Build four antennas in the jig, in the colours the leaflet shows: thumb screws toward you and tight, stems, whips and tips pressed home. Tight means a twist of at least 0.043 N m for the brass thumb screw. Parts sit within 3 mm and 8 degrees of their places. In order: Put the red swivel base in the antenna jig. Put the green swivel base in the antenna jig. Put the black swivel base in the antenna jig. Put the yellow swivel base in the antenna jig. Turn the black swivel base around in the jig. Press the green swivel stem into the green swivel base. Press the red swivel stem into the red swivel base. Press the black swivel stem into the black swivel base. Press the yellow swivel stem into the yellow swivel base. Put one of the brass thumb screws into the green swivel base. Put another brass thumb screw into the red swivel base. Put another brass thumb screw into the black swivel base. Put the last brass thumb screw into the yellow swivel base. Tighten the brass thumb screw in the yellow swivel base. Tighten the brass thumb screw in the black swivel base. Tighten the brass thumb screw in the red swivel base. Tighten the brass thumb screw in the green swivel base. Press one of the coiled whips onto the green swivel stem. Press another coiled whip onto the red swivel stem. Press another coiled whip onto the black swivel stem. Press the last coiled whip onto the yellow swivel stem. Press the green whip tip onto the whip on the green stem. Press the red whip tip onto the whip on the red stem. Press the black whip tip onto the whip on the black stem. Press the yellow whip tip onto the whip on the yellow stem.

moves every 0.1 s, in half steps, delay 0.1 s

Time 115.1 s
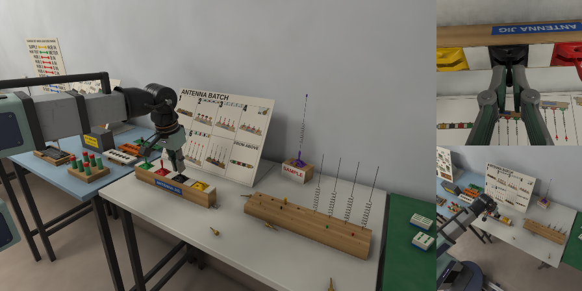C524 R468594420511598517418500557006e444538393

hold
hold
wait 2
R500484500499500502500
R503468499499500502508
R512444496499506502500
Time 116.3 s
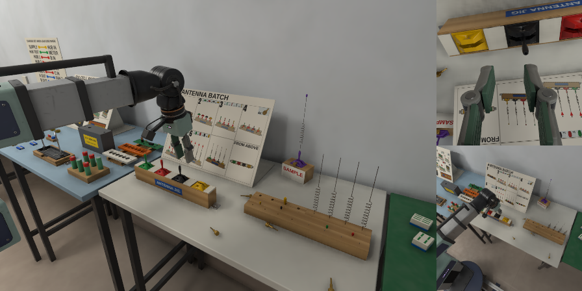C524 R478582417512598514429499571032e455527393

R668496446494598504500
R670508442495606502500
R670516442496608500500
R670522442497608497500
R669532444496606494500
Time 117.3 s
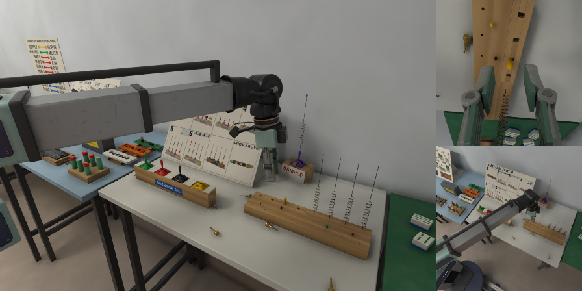C524 R538590397515598492543501590031e507534390

R524544492
hold
hold
hold
hold
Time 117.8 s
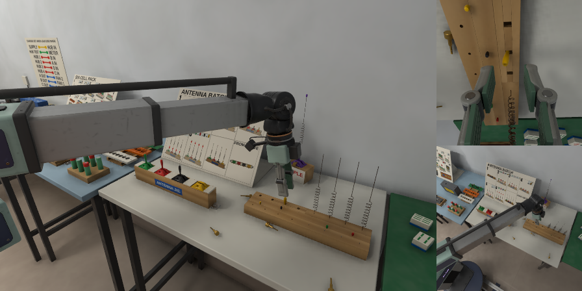C524 R545598395517598489556500583032e513542390

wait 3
R500510500500500500492
R498522499
R498532499
R498534499
R500532500
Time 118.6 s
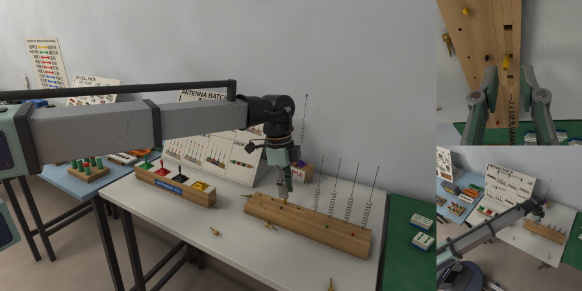C524 R545602395517598489556500583024e513545390

R500530500
hold
hold
hold
R500502500500502500476
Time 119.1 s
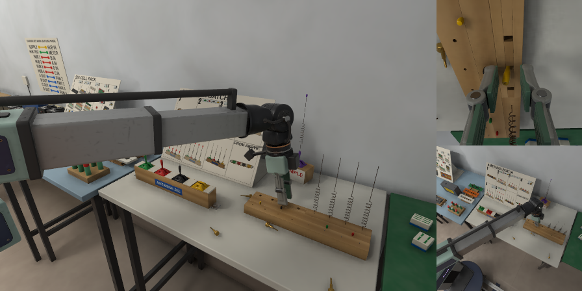C524 R545606395517598489556500583024e513548390

hold
hold
hold
hold
hold
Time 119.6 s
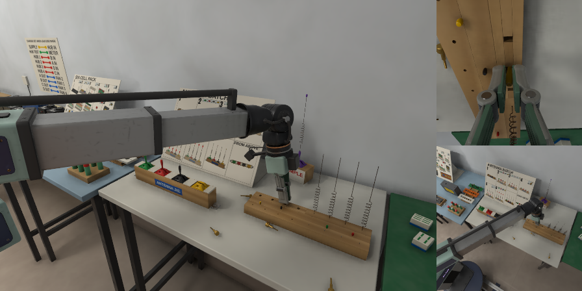C524 R545606395517598488557500582006e513548390

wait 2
R500484500
R500468500
R500448500500496500500
R493434502499490502500
R471420508497474507500
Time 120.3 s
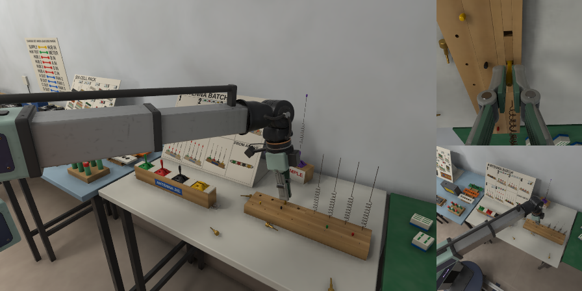C524 R545601395517598489556500583006e513543390

R445410515495454513500
R407412525493430519500
R380424534491410522500
R358440540493394525500
R351454542492384527500
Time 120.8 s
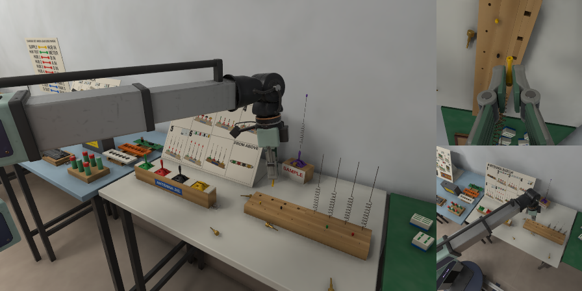C524 R531585399511599490520507598006e500529393

R347466542496380526500
R345476542498380527500
R344490544501384526500
R350508541502394524500
R376532534504414519500
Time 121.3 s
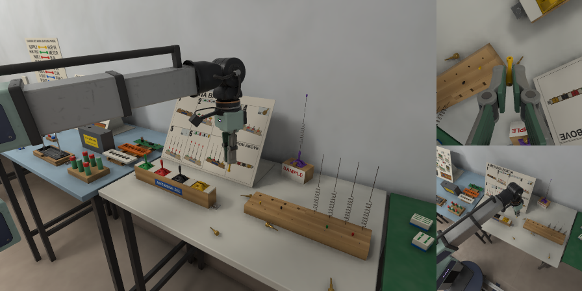C524 R501580407501600493444507583006e478525397

R406550526503434514500
R445556515503458510500
R473550509502476505500
R490536503
hold
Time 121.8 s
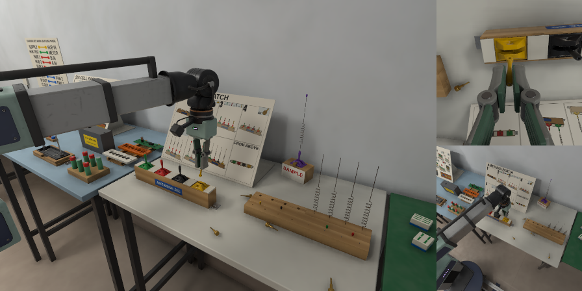C524 R486589411496600494418500557006e469533399

hold
R500502500
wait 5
R500502500498498499500
R500508500496496499500
R500512500496494499500
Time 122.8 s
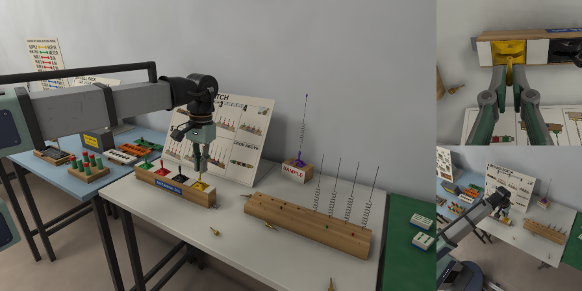C524 R486590411496600494417500556006e469534400

R500514500
R501512503
R503508503
R501504503504500495500
R498500499512500490500
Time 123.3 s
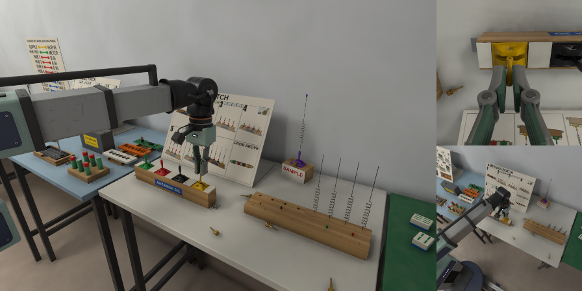C524 R486592412497600492416501554006e469535400

R496498494521500484500
R493498491526500482500
R493500489529500481500
R493504489526500482500
R493508491523500485500
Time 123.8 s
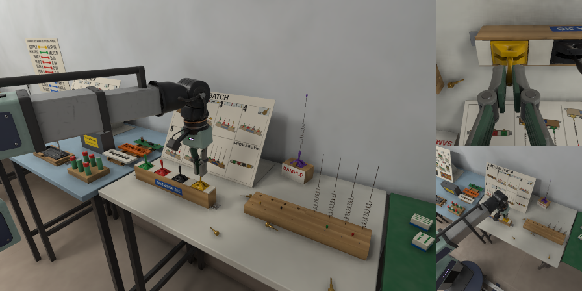C524 R485592411505600504416502554006e463535393

R494510493517500489500
R497512497
R499514497
R501516498501500498500
R501516498
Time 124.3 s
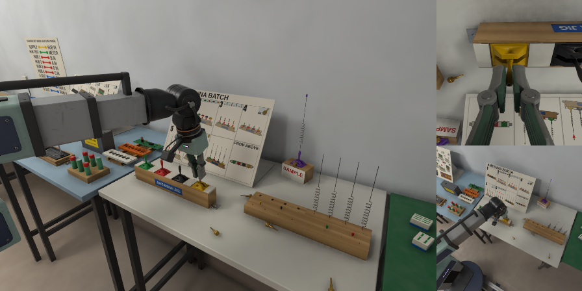C524 R485594409512598515416502555006e458538386

R500518500
R500520500
hold
R500514500
R500510500
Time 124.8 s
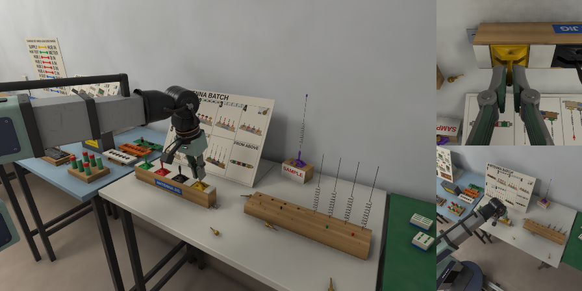C524 R484594409514598516416503555006e457538386

R500506500
R500502500
R500500500
hold
hold
R500502500500500500517
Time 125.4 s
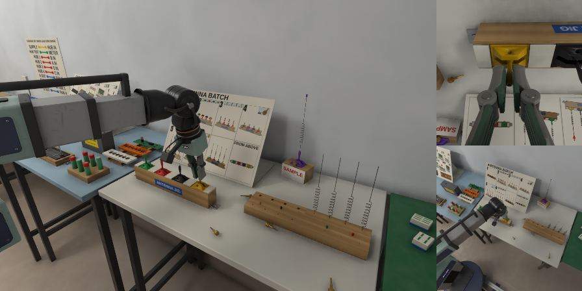C524 R484594409513598515416503555006e457538386

hold
hold
hold
hold
hold
R500482500
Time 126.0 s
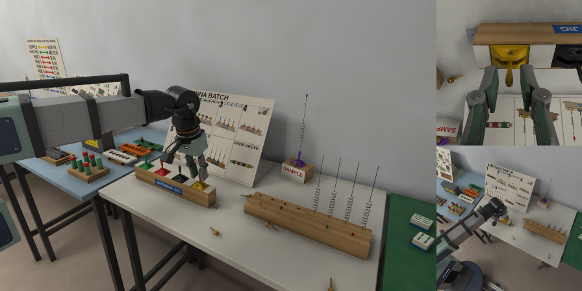C524 R484595409513598515416503555024e457538386

R502464501500496500500
R510446502496482499500
R523440502493464497500
R545454504487434495500
R567478508482410495500
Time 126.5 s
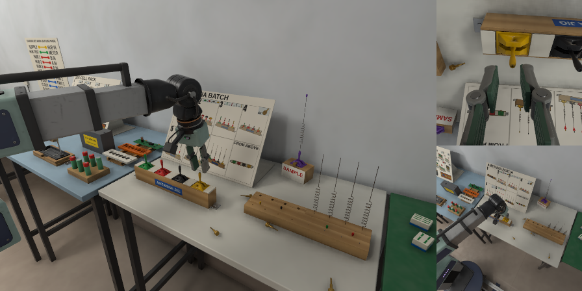C524 R486587410512598514411504545024e459533386

R582504510479388494500
R586522511479376494500
R584532510481368495500
R580538509480366497500
R578544508481364499500
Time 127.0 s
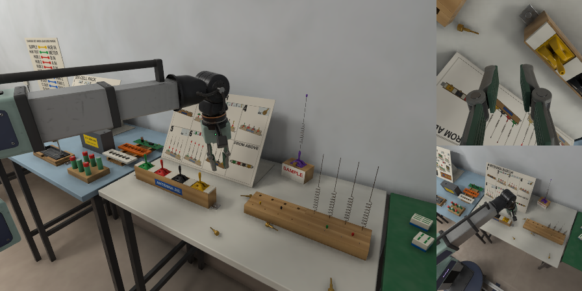C524 R503589412506599508408509462024e479533393

R574552509483364500500
R570564507486366503500
R564574507488374504500
R547574505490398503500
R531566503495428502500
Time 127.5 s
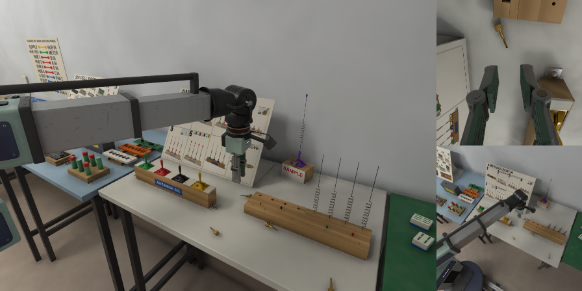C524 R516601413501600501468501405024e495543399

R515544501497458501500
hold
hold
hold
hold
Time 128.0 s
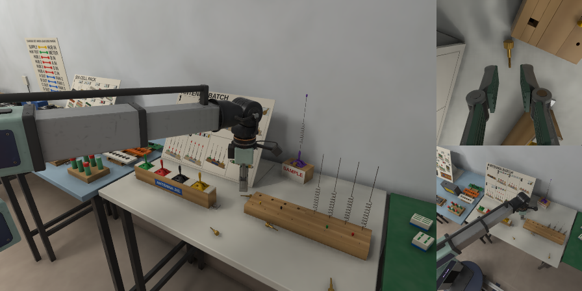C524 R518607413500600500486500401024e497548400

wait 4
R504512500500500500490
R509522499
R509532499
R507536498
R503534499
R500532500
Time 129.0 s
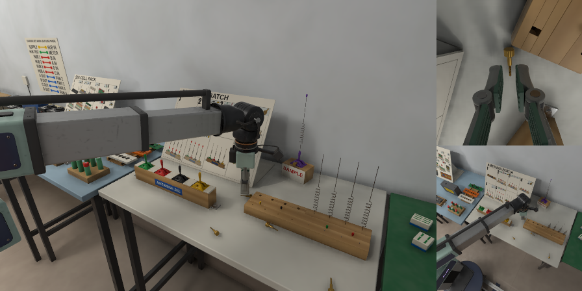C524 R519611413500600500486500401014e498551400

R500522500
hold
hold
hold
R500500500500500500486
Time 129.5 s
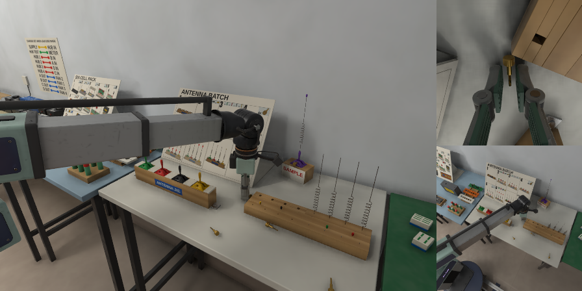C524 R519615413500600500486500401014e498555400

hold
hold
hold
hold
hold
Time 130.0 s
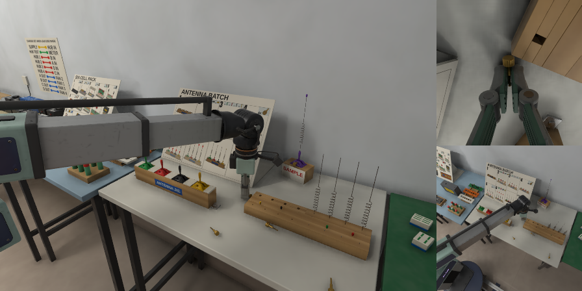C524 R519615413500600500486500401004e498555400

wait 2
R500484500
R500468500
R500454500500506500500
R497452501500518500500
R495464502500548500500
R490480505500580500500
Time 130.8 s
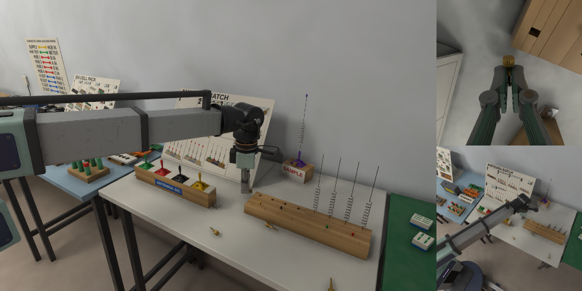C524 R519608413500600500481500402004e498549400

R489494507500608500500
R488504508500626500500
R488508508500634500500
R488510508500638500500
R489510507500638500500
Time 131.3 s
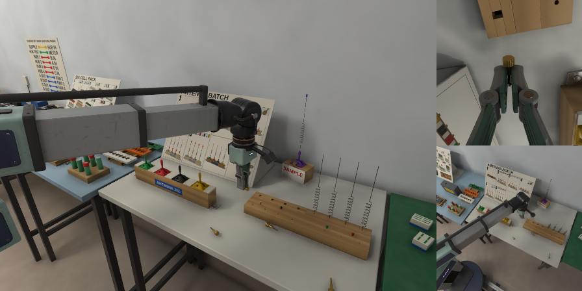C524 R517607414500600500426500433004e496548401

R489512507500638500500
R489514507500638500500
R490516505500634500500
R492516503500616500500
R495518502500590500500
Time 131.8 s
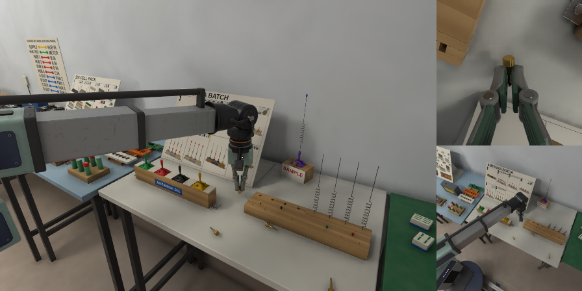C524 R515610416500600500402500518004e494550402

R497522503500558500500
R499526502
R500522500
R500514500500504500512
hold
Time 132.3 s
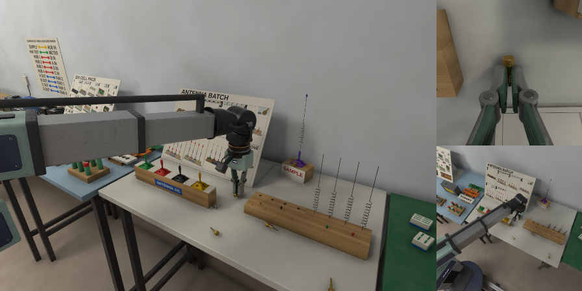C524 R514614416500600500417500556004e494554402

hold
R500500500
hold
hold
R500484500500500500515
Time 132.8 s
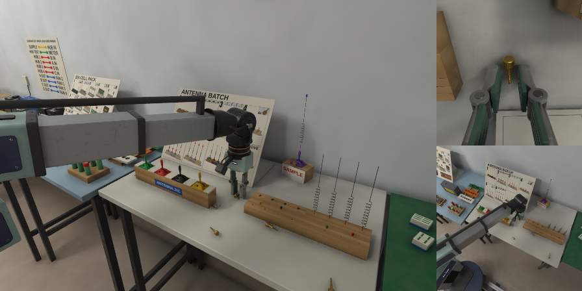C524 R514615416500600500417500556018e494555402

R497468497
R490452486
R482446474
R481462471
R485484477
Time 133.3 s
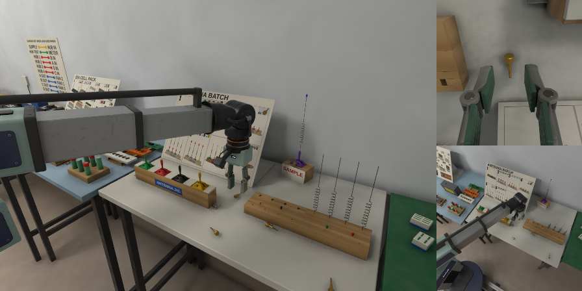C524 R512607413500600500417500556033e492548399

R492500488
hold
hold
hold
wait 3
R500512500502500501492
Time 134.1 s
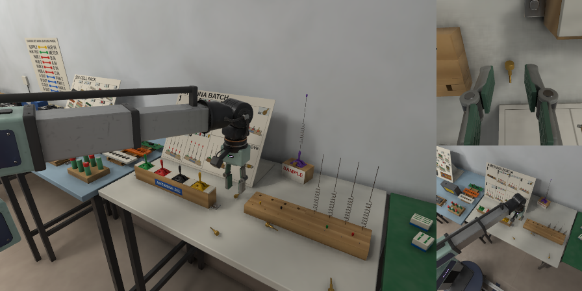C524 R511607412500600500417500556033e490548398

R501524503
R501534503
R501536503500500500500
R500534500
R500530500
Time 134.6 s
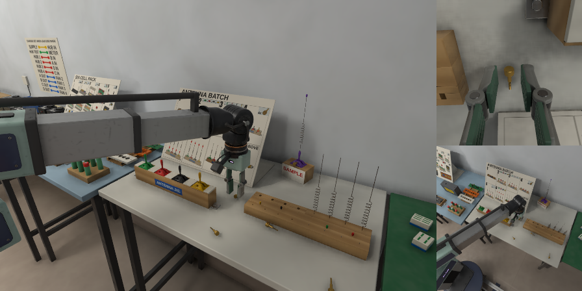C524 R511612412500600500417500556025e491553398

hold
R500512500
hold
hold
R500500500500500500475
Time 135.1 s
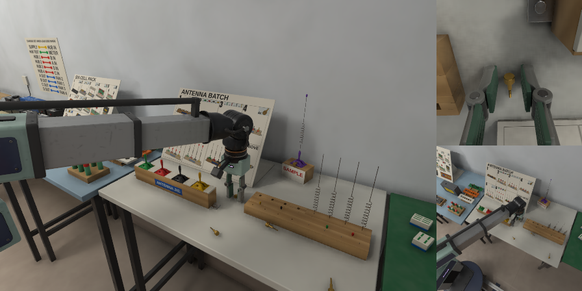C524 R511615412500600500417500556025e491555398

hold
hold
hold
hold
hold
hold
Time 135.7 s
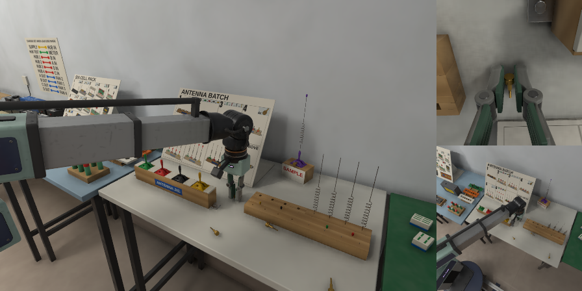C524 R511615412500600500417500556010e491555398

hold
R500482500
R498462499
R491428501
R480400503503500499500
R448380506
R415376509505500498500
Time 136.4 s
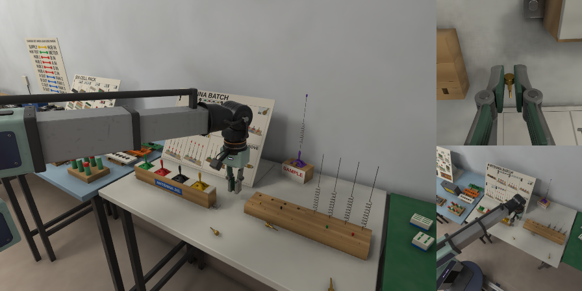C524 R510604412500600501417500556010e488543398

R379394514506500496500
R353418515506500496500
R337444517506500496500
R328462518508500497500
R324474519508500497500
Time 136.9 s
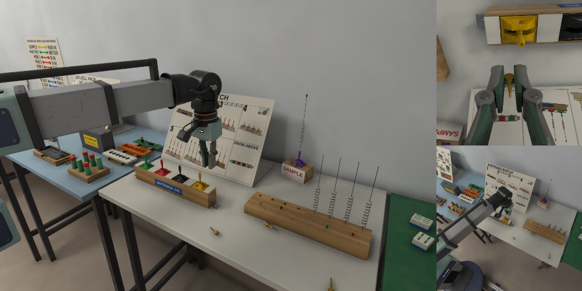C524 R485586415503600504417500556010e461529397

R322484518508500497500
R322492518508500497500
R322500518508500497500
R324514519508500497500
R330530519508500497500
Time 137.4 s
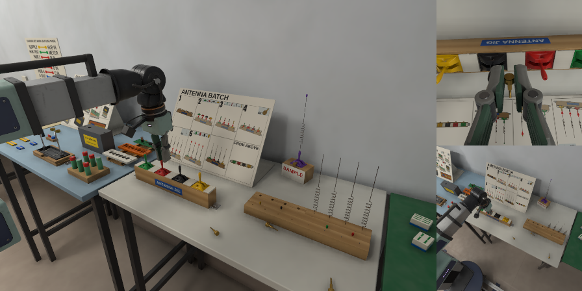C524 R451584418506599509417500556010e428529394

R353552526508500497500
R385568533
R432576545504500500500
R471574553504500500500
R501560554
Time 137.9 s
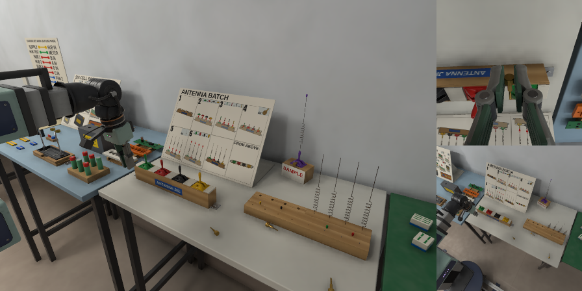C524 R427594424509599513417500556010e409539397

R513544544
R513526528
hold
hold
hold
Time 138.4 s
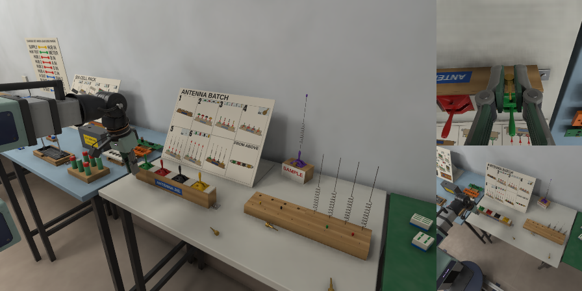C524 R429601431509599514417499556010e411543402

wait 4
R501500503
R503502508500502500500
R507502511
R508502514
R510500512
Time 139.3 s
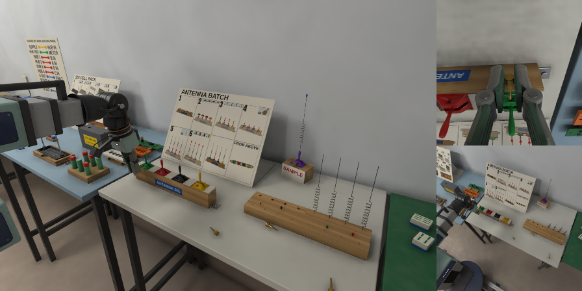C524 R429602432509599514418499557010e411543403

R510500512
R510500512
R510500514
R508500514
R507500511
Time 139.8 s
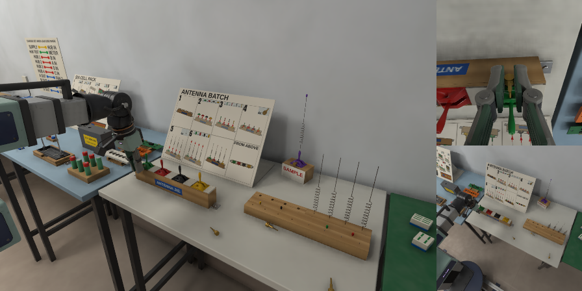C524 R431602435509599514418499557010e413544405

R507500509
R507500509
R507500509
R500500500500500500500
hold
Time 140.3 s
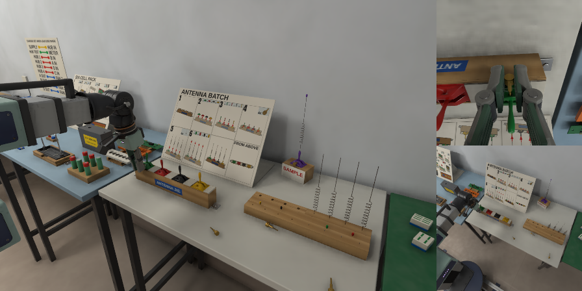C524 R432602436508599513418499557010e414544407

hold
hold
hold
hold
R495500492503500499500
R489500485
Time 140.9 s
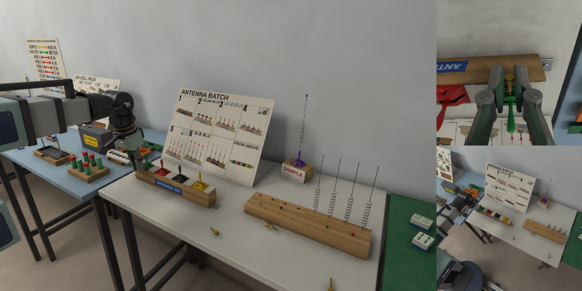C524 R432602435509599513418499557010e414544406

R483502477
R482500474
hold
R492500488
hold
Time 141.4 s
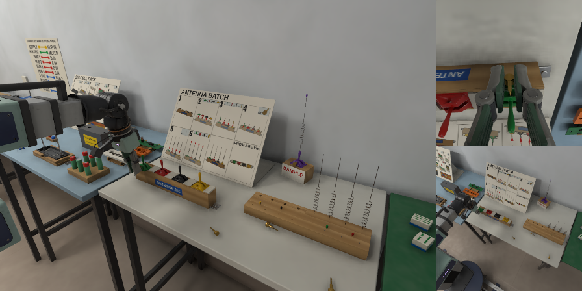C524 R429602432509598515418499557010e411544402

hold
hold
hold
hold
hold
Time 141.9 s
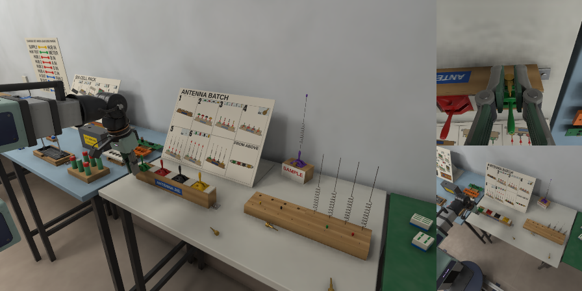C524 R429602431509599514418499557010e411544402

hold
R502500501497502501500
R503498503494502504500
R504496506489502507500
R505496508486500510500
R507496509486500510500
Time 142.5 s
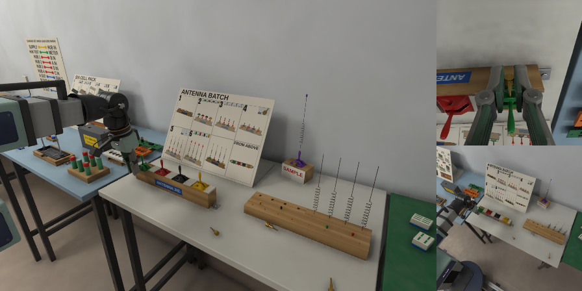C524 R429602432508599512418499558010e412543403

R507498511
R508500512493500506500
R507500511497500503500
R507500509
hold
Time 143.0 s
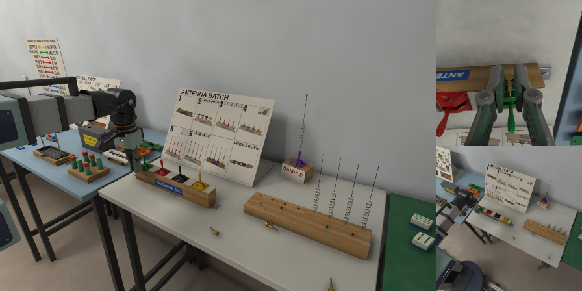C524 R430601434503600505418499558010e416543410

hold
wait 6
R501500503
R502502505
R502502505501500498500
R502502505503500499500
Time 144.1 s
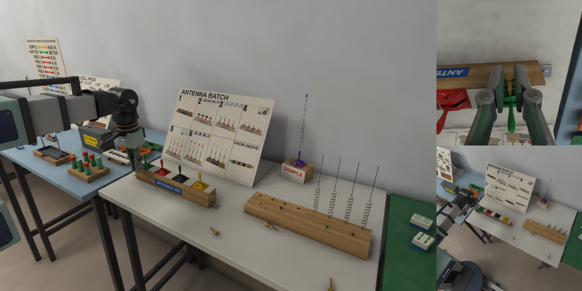C524 R431601435503600505418499558010e417543411

R503504503503500497500
R503504503505500498500
R501504503506500496500
R501504503
hold
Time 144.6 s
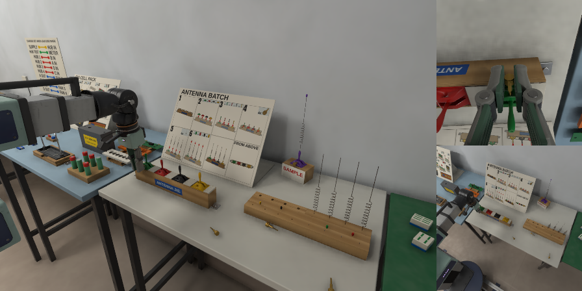C524 R431602435505600508418499558010e416543409

hold
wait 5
R501500503
R503500503
R504500506
R506500507
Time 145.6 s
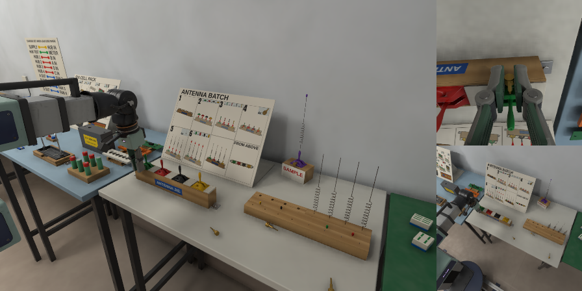C524 R432602436505599509418499558010e416543410

R506500507
R504500506
hold
hold
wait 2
R501502503500500500511
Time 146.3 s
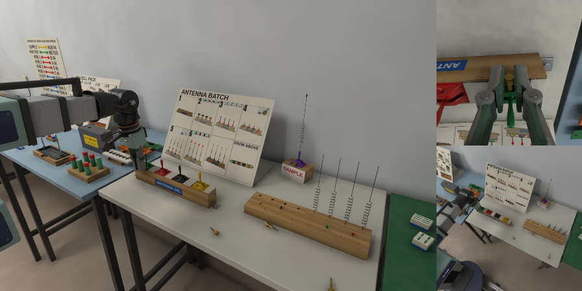C524 R432602437505599509418499558010e417543411

hold
hold
R500500500
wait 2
R500482500
R501462498500498500512
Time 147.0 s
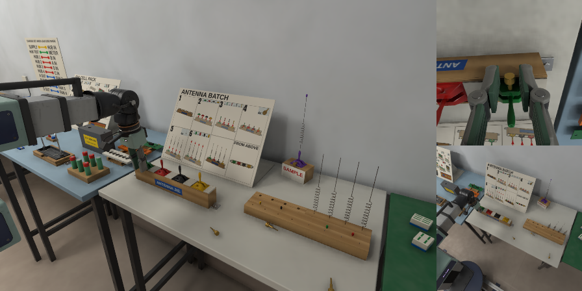C524 R433602437505599509418499558021e417543411

R507428494500492500500
R517404483498484499500
R542392458496472499500
R567398431494462498500
R594424405494452498500
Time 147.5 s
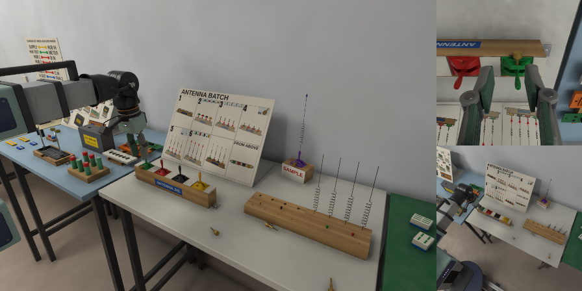C524 R437585432505600508412501547033e421529407

R614454387494446500500
R624486376492440499500
R628508371492436499500
R628526371492432499500
R628538371492430499500
